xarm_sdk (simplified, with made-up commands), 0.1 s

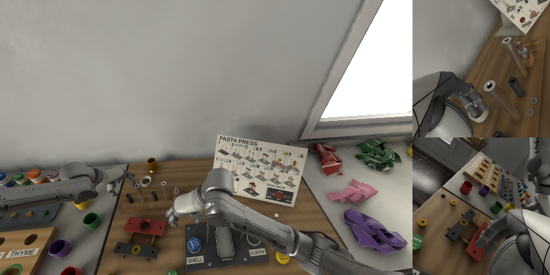R 404 34 997, 0 -1 -100, 13 99 -1, 60, tips 12 13 134, 26 89 136, 7 89 135, -11 44 71. L 609 319 921, -1 -1 -100, -70 71 0, 58, tips 13 -14 134, 26 -87 135, 7 -88 135, -11 -44 71. Base. Head -6 41. Camera 139 -6 1618, 75 -8 -66, -11 -99 0
right.set_servo_cartesian([403.6, 33.7, 996.7, -179.4, 0.1, 172.7])
right.set_gripper_position(488)
right.move_thumb(12.5, 13.3, 133.8)
right.move_index(25.7, 88.9, 135.5)
right.move_middle(6.6, 89.1, 135.3)
right.move_ring(-10.6, 43.8, 71.4)
left.set_servo_cartesian([609.4, 318.6, 920.8, 180.0, -0.6, -135.5])
left.set_gripper_position(473)
left.move_thumb(12.6, -14.0, 133.8)
left.move_index(25.9, -87.5, 135.3)
left.move_middle(6.9, -88.2, 135.1)
left.move_ring(-10.9, -43.7, 71.2)
base.move(0.0, 0.0, 0.0)
head.move(-6.1, 41.2)

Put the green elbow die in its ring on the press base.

right.set_servo_cartesian([371.2, 66.7, 969.0, -179.8, 0.0, 178.7])
right.set_gripper_position(486)
right.move_thumb(12.1, 13.7, 133.8)
right.move_middle(6.6, 89.2, 135.3)
right.move_ring(-10.6, 43.7, 71.7)
left.set_servo_cartesian([606.5, 319.1, 906.0, 180.1, -0.2, -135.2])
left.set_gripper_position(476)
left.move_thumb(12.5, -14.2, 133.8)
left.move_index(25.9, -87.6, 135.3)
left.move_middle(6.9, -89.0, 135.1)
left.move_ring(-10.9, -43.7, 71.3)
base.move(0.1, 0.0, 0.0)
